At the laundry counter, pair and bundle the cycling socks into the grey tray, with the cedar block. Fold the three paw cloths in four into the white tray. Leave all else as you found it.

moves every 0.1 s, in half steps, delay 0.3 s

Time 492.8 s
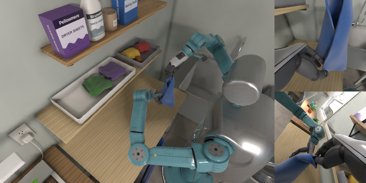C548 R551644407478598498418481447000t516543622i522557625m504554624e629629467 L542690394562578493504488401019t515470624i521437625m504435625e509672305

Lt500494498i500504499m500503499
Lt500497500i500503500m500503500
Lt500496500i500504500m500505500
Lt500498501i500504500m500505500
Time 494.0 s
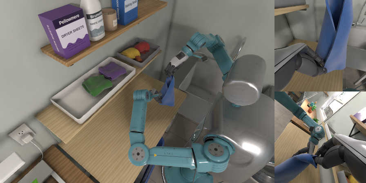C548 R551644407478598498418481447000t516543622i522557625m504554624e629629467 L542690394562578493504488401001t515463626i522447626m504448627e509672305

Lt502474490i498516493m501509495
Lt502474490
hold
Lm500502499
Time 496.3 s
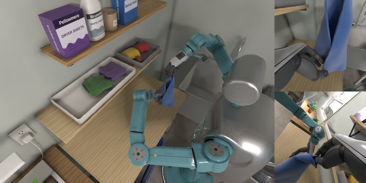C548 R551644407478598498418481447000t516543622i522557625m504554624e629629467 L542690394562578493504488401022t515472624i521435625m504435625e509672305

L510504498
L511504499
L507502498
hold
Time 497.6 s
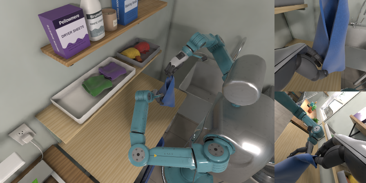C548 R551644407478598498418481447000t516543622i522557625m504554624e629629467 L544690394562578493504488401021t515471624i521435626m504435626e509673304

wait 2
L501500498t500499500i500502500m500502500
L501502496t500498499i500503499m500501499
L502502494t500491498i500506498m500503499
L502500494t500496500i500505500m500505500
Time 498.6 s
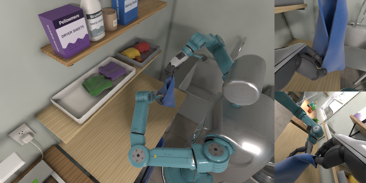C548 R551644407478598498418481447000t516543622i522557625m504554624e629629467 L544691393562578494504488401011t515465623i521441624m504438625e509673303

Lt500493498i500506498m500503499
L501500498t500498500i500501500m500501500
Lt500494498i500503499m500502499
Lt501488496i499507498m500504499
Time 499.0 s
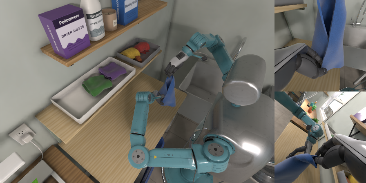C548 R551644407478598498418481447000t516543622i522557625m504554624e629629467 L545691392562578494504488401007t515464625i521443625m504443625e509673302

Lt502481492i499512495m500506497
Lt502482493
hold
hold
hold
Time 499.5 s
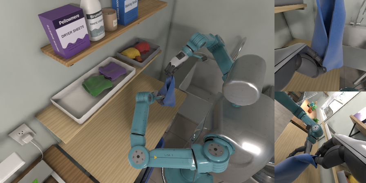C548 R551644407478598498418481447000t516543622i522557625m504554624e629629467 L545691392562578493504488401000t516461624i521446625m504445624e509673302

hold
hold
hold
hold
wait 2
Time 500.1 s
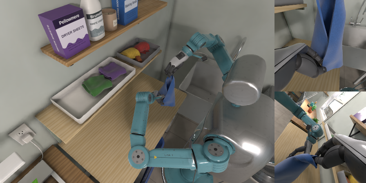C548 R551644407478598498418481447000t516543622i522557625m504554624e629629467 L545691392562578493504488401000t516461624i521446625m504445624e509673302

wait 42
L497500497
R500502500499504502500 L495498493500498503500
R500504500499508502500 L491496489499494504500
R499504502497510500500 L489494485500492506500
R499506502496514499500 L486492480501488508500
R499510502496518499500 L481490476501486511500
R499512502494520500500 L478486473501484511500
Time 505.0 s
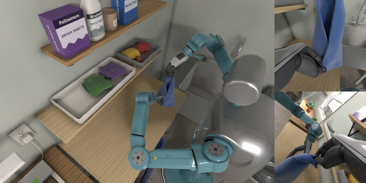C548 R551645407477597498416480449000t516543622i522557625m504554624e630629467 L544690391561579495507488401000t516461624i521446625m504445624e509672300

R497512500494522500500e507490498 L476486472501482511500
R496514502494524500500e505488497 L475486471501482514500
R497514500493524499500e504492498 L476484469501482514500
R497516500493524499500 L478484471501482514500
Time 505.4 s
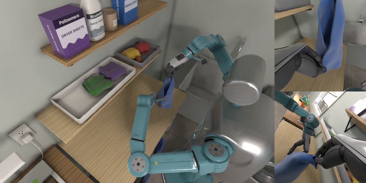C548 R550647407478597498411479461000t516543622i522557625m504554624e631629467 L540688386555583501517490402000t516460624i521446625m504445624e508670293

R496516499494524500500 L478484473500482513500
R494516498494524500500 L478484473500484513500
R494516498494524500500 L478482473501484514500
R494518498494522500500 L478482473501482514500
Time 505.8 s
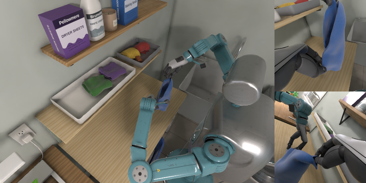C548 R549650408477597497405477479000t515544622i522557625m504554624e631627467 L534685380545589509532494405000t516460624i521446625m504445624e509666284

R494518498494522498500 L480482475500482513500
R494520495494524498500 L478482476500482513500
R494520495494524500500 L478480476501482514500
R493520496494524500500 L480480478501482514500
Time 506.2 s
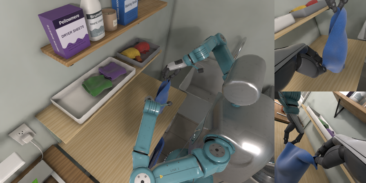C548 R548653407476597497403476497000t515544622i522557625m504554624e629626466 L529682374535593515544498410000t516460624i521446625m504445624e510662277

R493520496494524500500 L481480479501482514500e507478480
R492520494494522500500 L481480479501482514500
R492522491493522499500 L481480479501482514500
R492522491493524499500 L483480480500482513500
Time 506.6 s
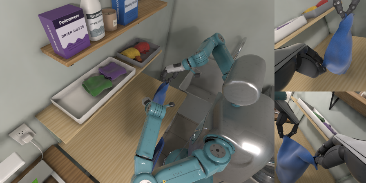C548 R547658406477597496404477515000t515544622i522556625m504554624e625625464 L524678369523595520556504417000t516460623i521446625m504445624e511659272

R491522492494524500500 L483478483500482513500
R491522492496522499500 L485480484500484513500
R491518492496520499500 L486480486501486511500
R494516492496516499500 L489484488502488510500
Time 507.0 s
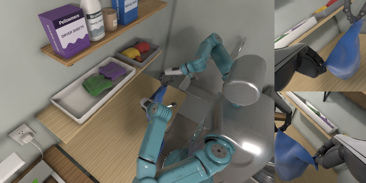C548 R545662404476597495408479533000t515544622i522556625m504554624e619624461 L519673365510597523566510426000t516460623i521445625m504445624e513655269

R495512493497512500500e483494486 L492488491501490508500
R497508497499508502500e491494489 L494492495500492506500
R497504497499506502500 L495496496
L498498499499498502500
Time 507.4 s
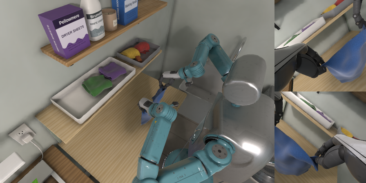C548 R543666403476597496414481547000t514544622i522556625m504554624e613623457 L516669362499597524573517434000t516460623i521445625m504445624e513653268

hold
L500500500
hold
R500502500
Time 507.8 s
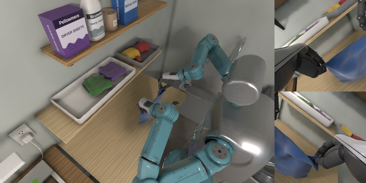C548 R542668402475597496416481551000t514544622i522556625m504554624e611623456 L515668361496597524575519437000t515460623i521445625m504445624e513652269

hold
hold
hold
hold
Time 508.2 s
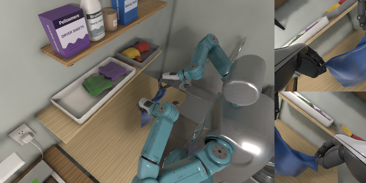C548 R542668402475597496416481551000t514544622i522556625m504554624e611623456 L515668361495597524575519437000t515460623i521445625m504445624e513652269

hold
hold
hold
hold
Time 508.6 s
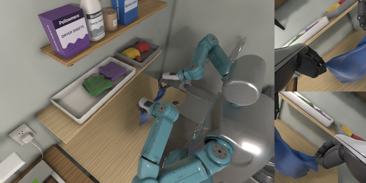C548 R542668402475597496416481551000t514544622i522556625m504554624e611623456 L515668361495597523575519437000t515460623i521445625m504445624e513652269

hold
hold
hold
hold
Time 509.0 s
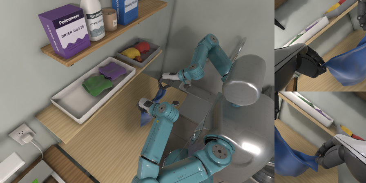C548 R542668402475597496416481551000t514544622i522556625m504554624e611623456 L515668361495597523575519437000t515460623i521445625m504445624e513652269

hold
hold
hold
hold
